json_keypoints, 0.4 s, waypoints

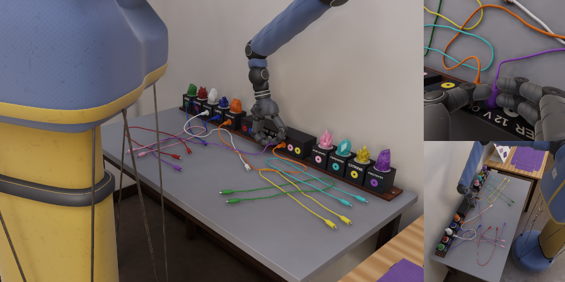R 669 -373 42, -20 -31 -93, 34 87 -36, 6, tips 0 -15 158, 15 12 159, -15 14 160. Base. Camera -837 -649 723, 86 30 -41, 34 -94 2
{"arm": {"points": [692.2, -336.0, 153.3, 664.3, -384.6, 46.4, 673.2, -362.0, 37.0], "thumb": [0.0, -15.4, 157.7], "index": [15.2, 12.3, 159.1], "middle": [-15.2, 13.9, 159.7]}, "base": [0.0, 0.0, 0.000]}

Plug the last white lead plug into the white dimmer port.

{"arm": {"points": [694.0, -336.7, 153.3, 663.7, -390.9, 48.7, 676.9, -357.1, 34.6], "thumb": [0.0, -21.4, 158.4], "index": [15.2, 20.2, 159.6], "middle": [-15.2, 20.3, 160.2]}, "base": [-0.2, 0.1, 0.000]}
